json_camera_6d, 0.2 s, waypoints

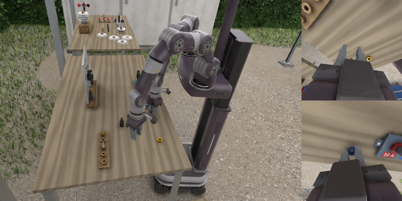R 13 70 1226, -7 80 59, -55 -53 65, 21. L -73 169 1000, -8 81 58, 57 -45 69, 32. Base. Camera 815, 8 -80 -59
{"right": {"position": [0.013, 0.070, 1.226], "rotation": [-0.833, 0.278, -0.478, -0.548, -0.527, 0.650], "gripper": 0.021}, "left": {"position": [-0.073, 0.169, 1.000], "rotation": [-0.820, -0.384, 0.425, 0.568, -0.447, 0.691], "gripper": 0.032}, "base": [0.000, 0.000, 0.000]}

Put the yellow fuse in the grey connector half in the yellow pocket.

{"right": {"position": [0.009, 0.026, 1.215], "rotation": [-0.834, 0.280, -0.475, -0.547, -0.528, 0.649], "gripper": 0.000}, "left": {"position": [-0.121, 0.155, 1.010], "rotation": [-0.819, -0.389, 0.421, 0.568, -0.446, 0.692], "gripper": 0.032}, "base": [0.000, 0.000, 0.000]}
